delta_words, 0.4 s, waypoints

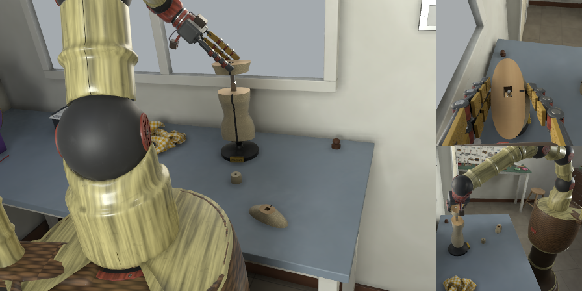R -7 368 1202, 68 72 -13, -20 1 -98, 58. Base. Camera 692, -5 48 88, 99 11 0

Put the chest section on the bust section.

R down 53 near 1 tipaway 0 close 21 B500500500
